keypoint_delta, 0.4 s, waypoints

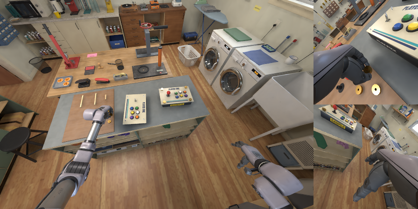R 459 661 81, 0 100 0, 20 0 98, 96, tips 15 -12 123, 26 105 124, 5 106 125, -16 106 122, -40 102 103. L -393 793 410, 0 100 0, -9 0 -100, 18, tips 15 -29 124, 22 -63 125, 5 -60 124, -11 -40 59, -27 -38 55. Base. Head 11 57. Camera 855, 0 84 54, 100 0 0

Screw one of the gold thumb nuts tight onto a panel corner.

R500500500500500500500500500 L533489487513500517485500483t502482494i499510497m500507497r500499497l500499497 B500500500 E499500
